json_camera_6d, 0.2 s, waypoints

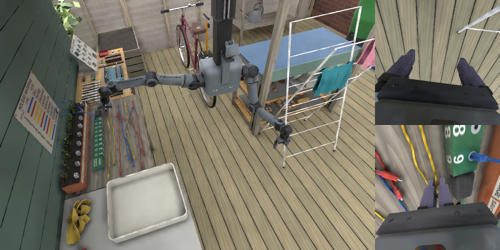R -657 -96 1708, -20 69 69, -93 9 -36, 11. L 803 181 1828, 9 67 74, 98 -21 8, 94. Base. Camera 1976, -9 -67 -74
{"right": {"position": [-0.657, -0.096, 1.708], "rotation": [0.310, 0.716, -0.625, -0.929, 0.088, -0.360], "gripper": 0.011}, "left": {"position": [0.803, 0.181, 1.828], "rotation": [-0.205, -0.710, 0.673, 0.975, -0.208, 0.077], "gripper": 0.094}, "base": [0.000, 0.000, 0.000]}

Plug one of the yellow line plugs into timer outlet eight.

{"right": {"position": [-0.655, -0.101, 1.689], "rotation": [0.124, 0.697, -0.707, -0.933, -0.161, -0.322], "gripper": 0.000}, "left": {"position": [0.802, 0.182, 1.828], "rotation": [-0.204, -0.710, 0.674, 0.975, -0.208, 0.077], "gripper": 0.094}, "base": [0.001, 0.000, 0.000]}
